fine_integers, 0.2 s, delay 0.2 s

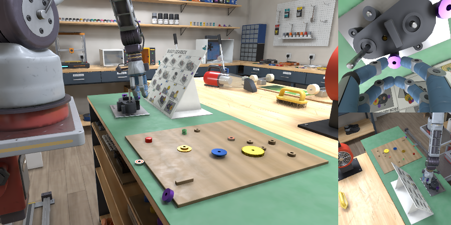R 604 442 73, 11 -9 -99, 49 87 -2, 18, tips 18 -17 147, 18 17 147, -18 5 143, -18 -7 143. Base. Camera 288 -566 289, 39 88 -27, 91 -41 0
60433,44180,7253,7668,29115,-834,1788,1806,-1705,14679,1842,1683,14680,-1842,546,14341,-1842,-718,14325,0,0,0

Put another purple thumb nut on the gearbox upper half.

60418,44171,7211,7744,29091,-843,2259,1796,-1964,14701,1842,1947,14706,-1842,763,14389,-1842,-933,14369,0,-2,-1
